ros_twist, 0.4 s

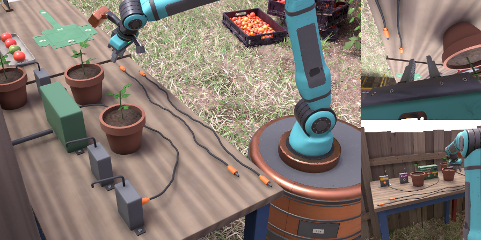R 687 -468 932, 8 -50 -86, 94 33 -11, 30. Camera 1392 873 1661, -49 -66 -57, -79 61 -2

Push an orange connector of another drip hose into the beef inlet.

twist: {linear: {x: -0.106, y: -0.136, z: -0.099}, angular: {x: -0.01, y: -0.15, z: -0.61}}
gripper: {position: 0.030}
